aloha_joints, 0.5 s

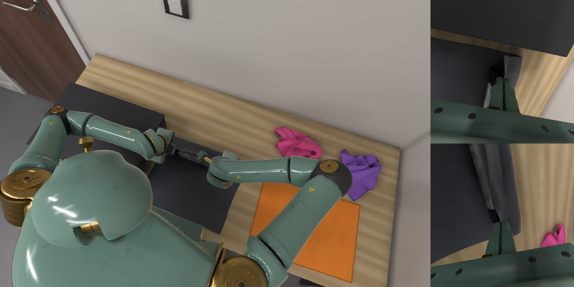R joints 98 29 -123 127 -160 85 -3, 405 -119 874, 41 0 -91, 91 0 41, 2. L joints 63 35 -85 127 71 -113 35, 407 108 876, 41 -2 -91, 91 0 41, 2. Torso joints 330. Base. Camera 61 -181 1838, 39 13 -91, 36 -93 2
[1.105, 0.619, -1.488, 2.215, 1.247, -1.970, 0.604, 0.02, 1.716, 0.507, -2.149, 2.225, -2.793, 1.488, -0.045, 0.02, 0.330, 0.000, 0.000, 0.000]

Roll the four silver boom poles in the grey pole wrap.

[1.107, 0.619, -1.487, 2.214, 1.250, -1.970, 0.603, 0.06, 1.717, 0.508, -2.148, 2.224, -2.790, 1.487, -0.047, 0.06, 0.330, 0.000, 0.000, 0.000]
